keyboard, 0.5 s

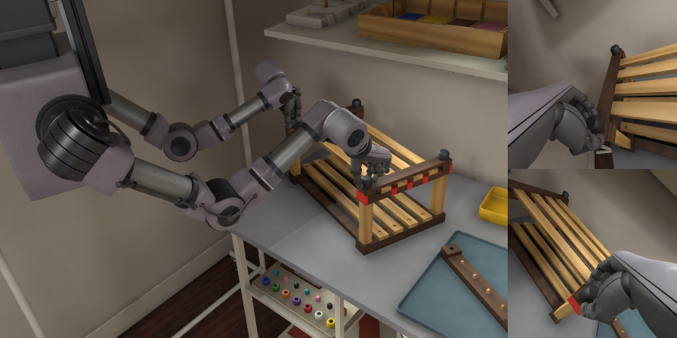R 209 692 986, -1 100 1, 72 0 69, 32, tips 15 23 124, 23 71 125, 5 70 125, -12 42 60, -27 39 54. L 48 693 1348, 0 100 0, -42 -1 -91, 32, tips 14 -23 124, 23 -71 126, 5 -70 125, -12 -41 60, -27 -38 55. Base. Camera 924, -6 54 84, 99 11 0

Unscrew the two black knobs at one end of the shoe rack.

R> d1 w1 e60 ring 0 -1 5 little 0 -1 4 L> a2 e60 thumb 0 1 0 ring 0 1 5 little 0 0 2
